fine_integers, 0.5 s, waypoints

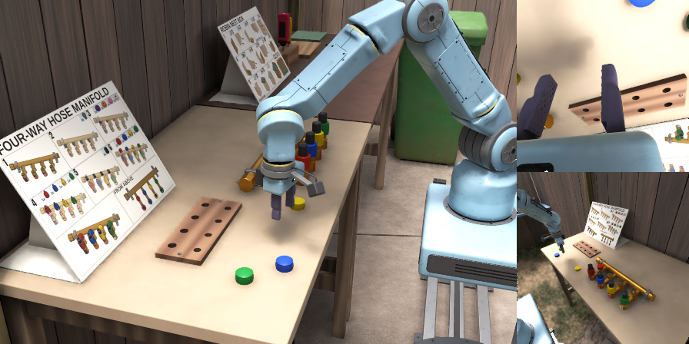R 469 347 89, 1 0 -100, 21 98 0, 50. Camera 204 1311 662, 27 -86 -44, -95 -30 0
46900,34720,8875,3260,31159,9,4963

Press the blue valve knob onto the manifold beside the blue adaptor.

43938,42745,5141,166,31373,87,4963
